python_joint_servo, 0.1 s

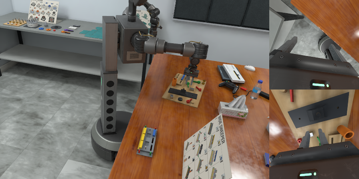R joints 95 32 -111 104 -71 -1 107, 504 -237 94, 0 0 -100, -82 58 0, 30. L joints -34 127 10 120 -50 13 139, 401 477 193, 0 0 -100, 0 -100 0, 110. Torso joints 704. Base. Camera -354 -1650 975, 23 82 -53, 97 -23 7
right.servo_j([1.649, 0.560, -1.933, 1.820, -1.244, -0.012, 1.859])
right.gripper.move(0.030)
left.servo_j([-0.586, 2.219, 0.168, 2.096, -0.872, 0.219, 2.428])
left.gripper.move(0.110)
torso.move(0.704)
base.move(0.000, 0.000, 0.000)

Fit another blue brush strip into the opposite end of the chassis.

right.servo_j([1.658, 0.413, -1.959, 1.750, -1.211, 0.019, 1.944])
left.servo_j([-0.583, 2.218, 0.167, 2.095, -0.873, 0.221, 2.426])
torso.move(0.702)
